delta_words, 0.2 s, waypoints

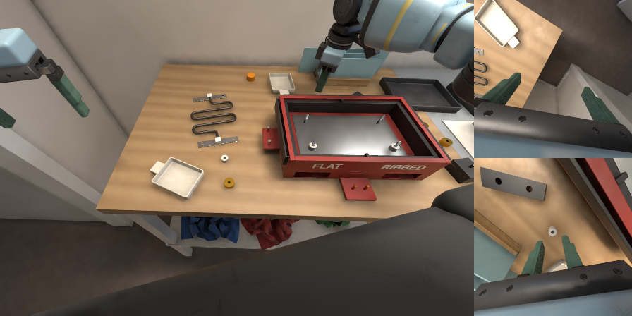R 268 363 537, -1 100 1, -51 0 -86, 33. L -336 229 253, -1 100 0, -97 -1 -24, 110. Base. Head -14 55. Camera 421, 0 82 57, 100 0 0

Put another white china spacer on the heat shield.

R right 4 down 37 near 3 tipaway 0 L down 1 tipaway 0 B500500500
